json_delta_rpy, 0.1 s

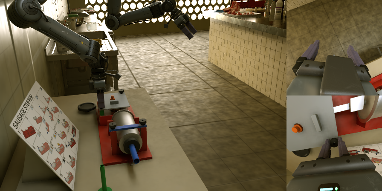R 150 -297 119, 0 0 -100, 49 -87 0, 27. L 466 275 347, 64 6 -77, -3 -99 -10, 94. Base. Camera 748 -1402 643, -31 88 -37, 95 32 -4

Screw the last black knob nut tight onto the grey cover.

{"right": {"position": {"x": 0.1, "y": -0.4, "z": -0.1}, "rotation": {"roll": 0.1, "pitch": 0.1, "yaw": -11.9}, "grip": 0.17}}
